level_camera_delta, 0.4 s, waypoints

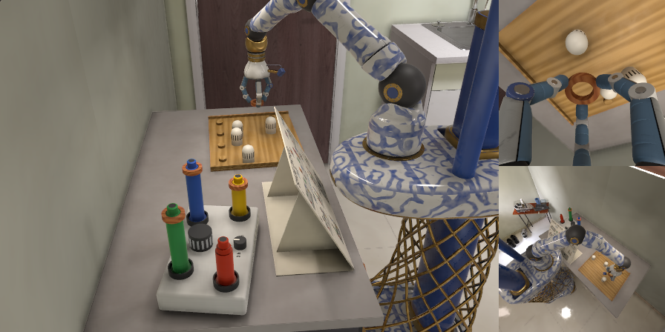R 9 622 1498, -1 100 1, -81 0 -59, 41, tips 0 -28 147, 25 15 146, -25 15 146. Base. Camera 1552, -2 51 86, 100 3 0

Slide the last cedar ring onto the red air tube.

R486458357499488499485t500511496i488493496m513492495 B500500500
